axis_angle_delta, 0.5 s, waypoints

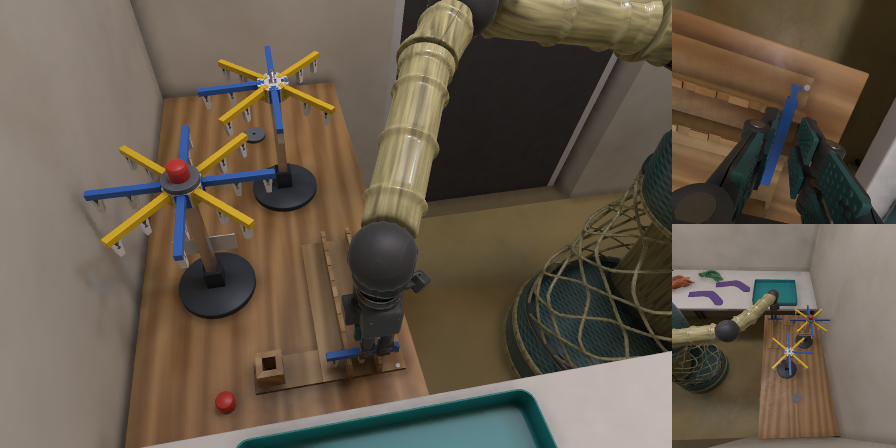R 876 23 810, -1 0 -100, 19 98 -1, 21. Base. Camera 1056 314 1497, -24 -60 -76, -93 37 0

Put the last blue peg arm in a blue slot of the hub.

position: 0.3 -0.1 -2.6; rotation: 0.28 -0.16 -0.95 0.7
